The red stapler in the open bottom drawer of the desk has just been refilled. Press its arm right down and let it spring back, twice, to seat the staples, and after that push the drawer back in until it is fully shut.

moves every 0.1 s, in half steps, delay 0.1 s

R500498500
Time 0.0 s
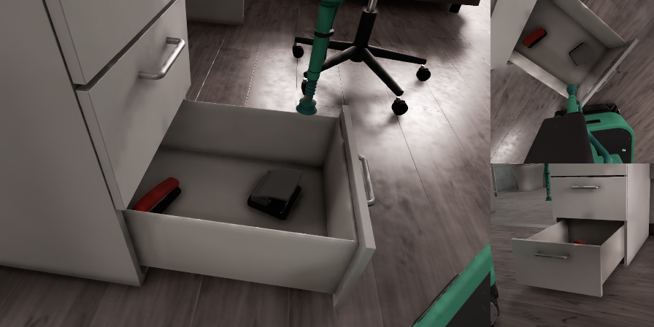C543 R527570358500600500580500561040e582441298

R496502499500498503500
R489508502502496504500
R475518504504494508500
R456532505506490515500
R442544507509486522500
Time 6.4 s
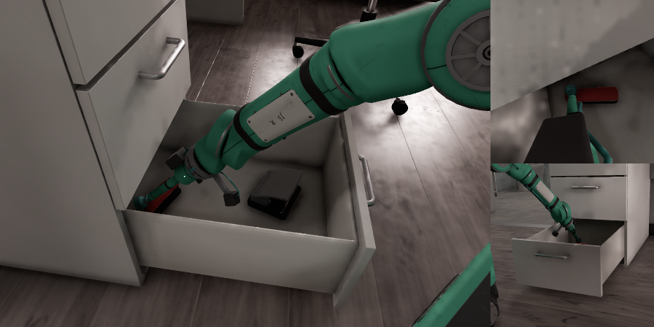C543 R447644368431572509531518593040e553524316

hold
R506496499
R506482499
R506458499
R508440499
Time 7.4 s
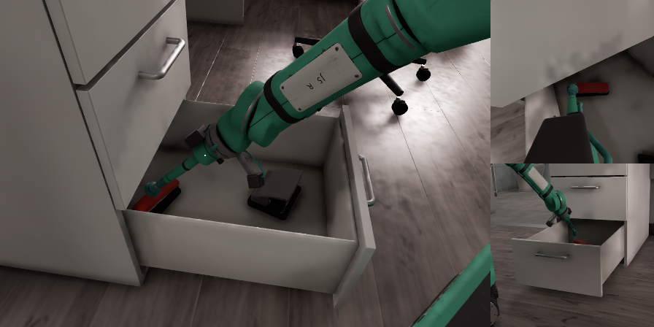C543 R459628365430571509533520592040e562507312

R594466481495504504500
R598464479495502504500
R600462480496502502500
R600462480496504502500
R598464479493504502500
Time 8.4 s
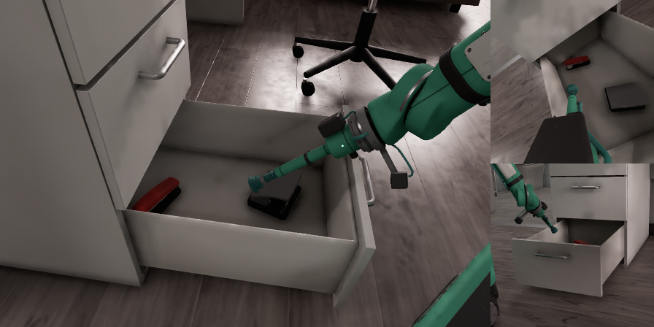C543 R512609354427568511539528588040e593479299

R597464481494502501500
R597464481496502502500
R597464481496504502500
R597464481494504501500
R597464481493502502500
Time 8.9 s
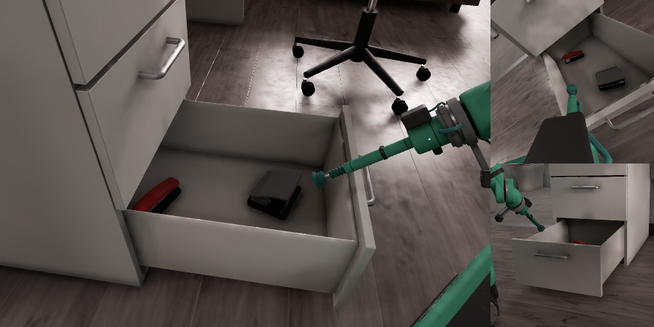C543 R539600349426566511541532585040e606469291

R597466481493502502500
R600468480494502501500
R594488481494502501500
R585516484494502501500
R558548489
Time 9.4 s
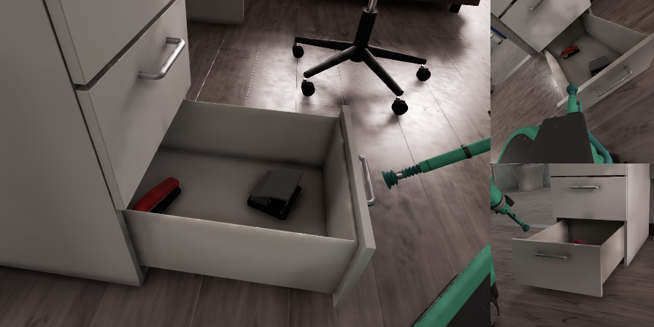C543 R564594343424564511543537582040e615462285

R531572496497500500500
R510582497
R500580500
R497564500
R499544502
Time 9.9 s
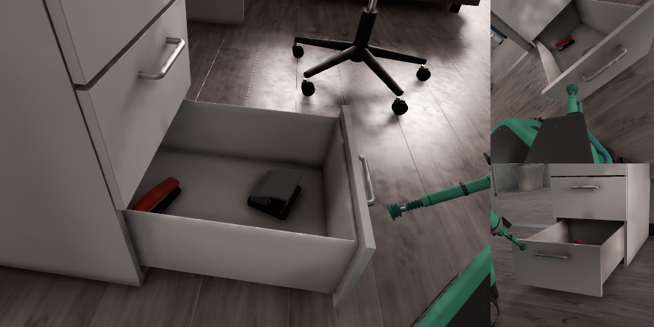C543 R570614342423563509542539582040e621474298

R499522502
hold
hold
R494498501
R483498502
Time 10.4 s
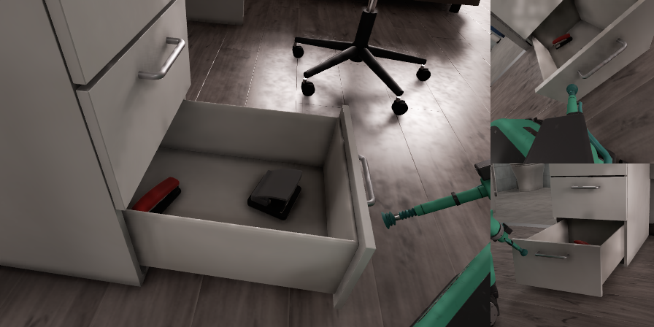C543 R570618342424564510543538582040e621478303

R469498504
R458498506
R454498505
R452498504
R445498506
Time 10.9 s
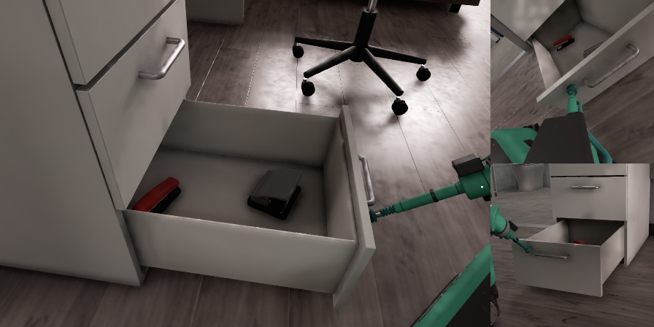C543 R560618343424565510543538582040e616478304

R436500509
R420500510
R407498510
R400498512
R399498514
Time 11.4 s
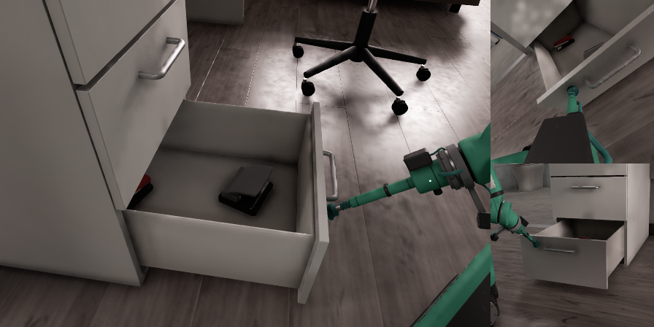C543 R539618346424564510543538582040e606479304

R398498513
R398496513
R399498511
R400498512
R399496514
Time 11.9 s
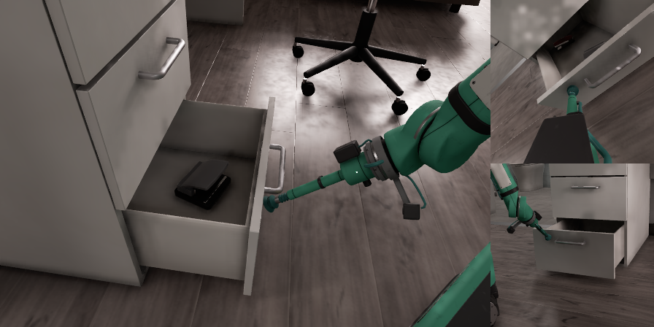C543 R512618349424565510543538581040e592482304

R398496516
R396496514
R398496513
R400496512
R405496513
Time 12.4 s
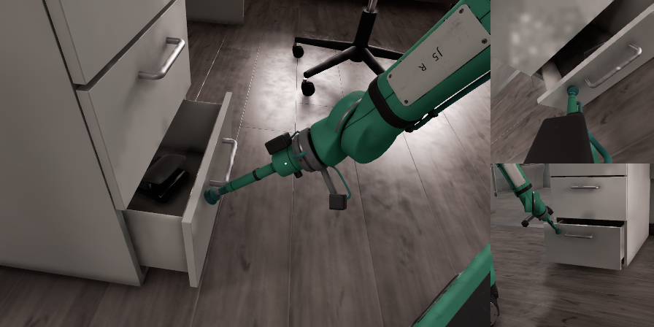C543 R485618353424565510543538582040e579487306

R416496512
R429496511
R446498509
R458498506
R464496505
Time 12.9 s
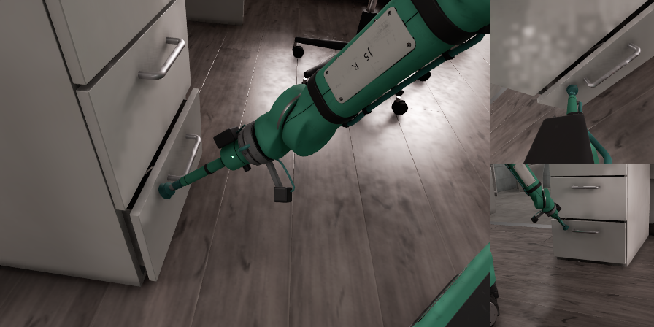C543 R466618356424564510543538582040e568492308

R466496505
R471496506
R478496503
R485494504
hold
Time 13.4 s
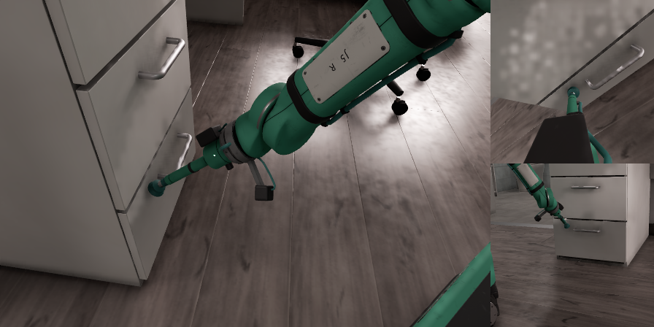C543 R459618356424564510543538582040e564495308

hold
R499490502
R510484500
R532476497
R554470495
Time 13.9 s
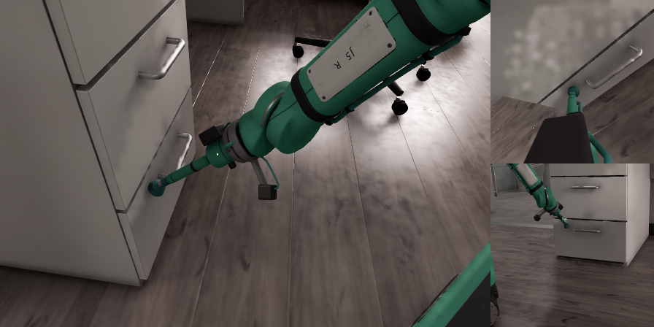C543 R461617356424564510543539582040e565494308

R572466491
R577464491
R573466490
R566472492
R548478493
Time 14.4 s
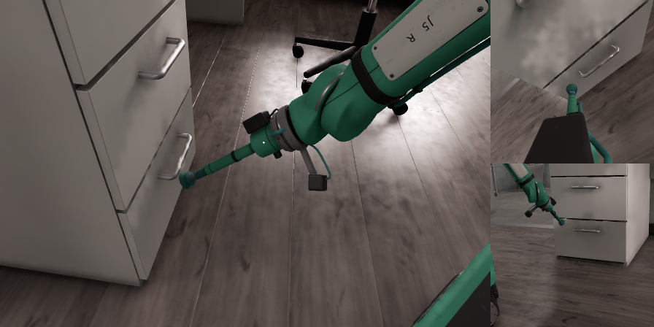C543 R480608354424564511543538582040e576483304

R528486496
R514494498
hold
hold
hold
Re488486509
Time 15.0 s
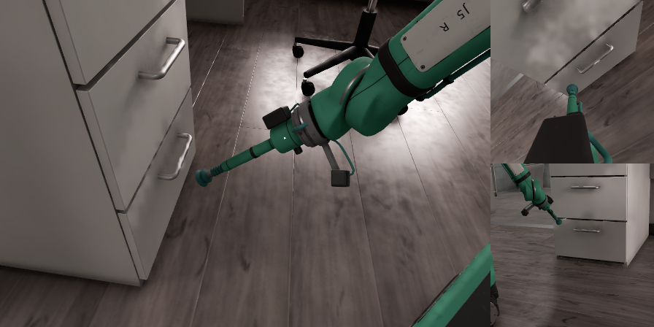C543 R485605353424564510543538582040e581479302

hold
hold
hold
hold
hold
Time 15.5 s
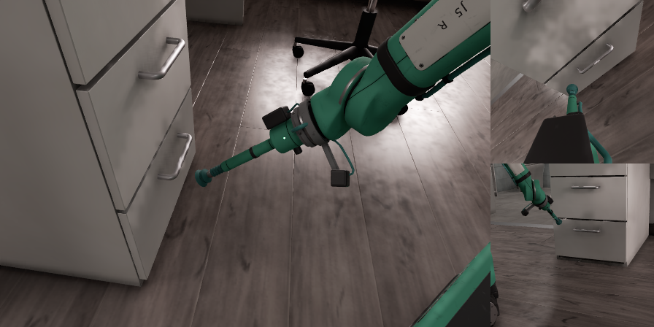C543 R485605353424564510543538582040e580478303

hold
hold
hold
hold
hold
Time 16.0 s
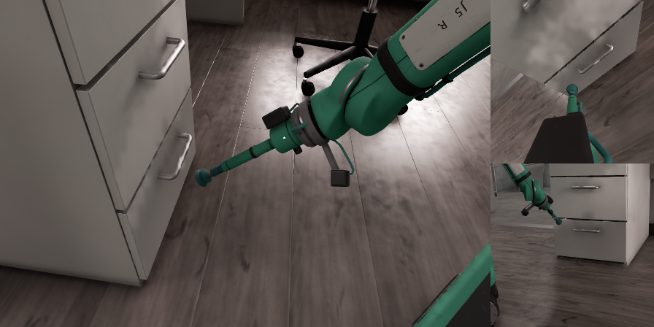C543 R485605353424564510543538582040e580478303

done
